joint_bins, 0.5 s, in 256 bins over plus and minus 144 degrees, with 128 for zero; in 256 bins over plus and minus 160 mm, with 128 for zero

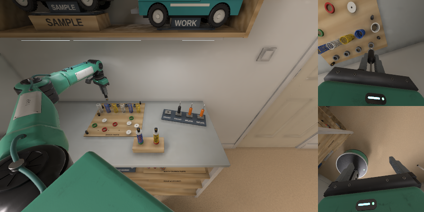R joints 11 78 -16 125 -102 93 -142, 413 -427 145, 0 0 -100, 0 -100 0, 110. L joints 80 72 -87 53 91 -83 -20, 551 769 144, 0 0 -100, 0 100 0, 20. Torso joints 663. Base. Head 31 41. Camera 126 44 661, 64 38 -66, 51 -86 0

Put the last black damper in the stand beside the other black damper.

128 128 128 128 128 128 128 255 129 128 128 128 128 127 128 0 128 128 128 128 128 128
